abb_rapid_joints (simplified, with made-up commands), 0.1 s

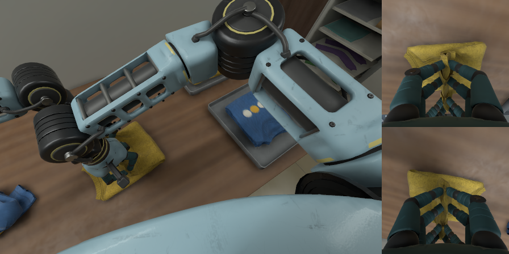R joints 99 -12 -102 95 -85 79 164, 296 128 88, 7 -6 -100, -53 85 -8, 1, tips 18 -10 128, 19 7 128, -19 8 128, -19 -9 129. L joints 99 57 -106 123 -89 76 -1, 391 175 87, -1 -8 -100, 42 -91 7, 0, tips 19 10 128, 19 -6 127, -19 -9 128, -19 9 128. Torso joints 677. Base. Head -14 60. Camera 118 -14 540, 48 -12 -87, -25 -97 0
T_ROB_R: MoveAbsJ [99.5,-12.0,-102.3,95.4,-84.8,79.3,164.0], v10, fine, tool0;
T_ROB_R: g_MoveTo 0.9;
T_ROB_R: Set_thumb [18.3,-10.2,128.4];
T_ROB_R: Set_index [18.6,6.9,128.1];
T_ROB_R: Set_middle [-18.6,8.5,128.3];
T_ROB_R: Set_ring [-18.6,-9.1,128.7];
T_ROB_L: MoveAbsJ [98.5,57.4,-106.4,123.4,-88.8,75.6,-0.6], v10, fine, tool0;
T_ROB_L: g_MoveTo 0.1;
T_ROB_L: Set_thumb [18.6,10.3,128.3];
T_ROB_L: Set_index [18.6,-6.0,127.3];
T_ROB_L: Set_middle [-18.6,-8.5,128.2];
T_ROB_L: Set_ring [-18.6,9.0,128.4];
Set_torso [676.8];
Set_base [0.0,0.0,0.0];
Set_head [-14.3,60.1];

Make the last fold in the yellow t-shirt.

T_ROB_R: MoveAbsJ [96.7,-17.8,-105.1,90.2,-86.5,77.8,163.8], v300, fine, tool0;
T_ROB_R: g_MoveTo 0.0;
T_ROB_R: Set_thumb [18.2,11.7,116.4];
T_ROB_R: Set_index [18.6,-23.9,106.1];
T_ROB_R: Set_middle [-18.6,-23.2,106.4];
T_ROB_R: Set_ring [-18.6,22.9,106.6];
T_ROB_L: MoveAbsJ [96.0,62.2,-109.0,125.3,-93.1,72.4,-2.9], v200, fine, tool0;
T_ROB_L: g_MoveTo 0.0;
T_ROB_L: Set_thumb [18.6,-10.8,116.2];
T_ROB_L: Set_index [18.6,22.9,107.1];
T_ROB_L: Set_middle [-18.6,23.2,106.2];
T_ROB_L: Set_ring [-18.6,-23.1,106.2];
Set_torso [678.9];
Set_base [0.1,-0.1,0.0];
Set_head [-14.5,60.1];
